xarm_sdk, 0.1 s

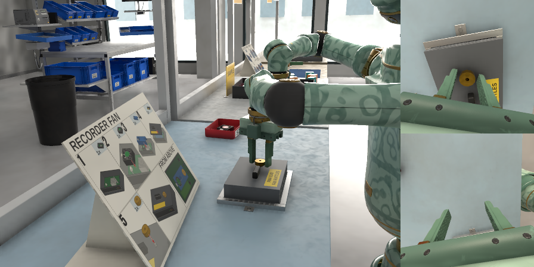R 386 -275 1004, -1 0 -100, -99 16 1, 68. L 439 -36 946, 0 -2 -100, -85 52 -1, 40. Camera 449 990 1350, 14 -94 -30, -99 -14 -3
right.set_servo_cartesian([385.5, -274.6, 1003.9, 179.5, -0.2, -99.3])
right.set_gripper_position(524)
left.set_servo_cartesian([439.1, -36.5, 945.6, -179.6, -0.9, -121.6])
left.set_gripper_position(309)

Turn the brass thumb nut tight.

right.set_servo_cartesian([385.5, -274.8, 1003.9, 179.5, -0.2, -99.3])
left.set_servo_cartesian([438.7, -37.0, 946.1, -180.4, -0.8, -95.6])
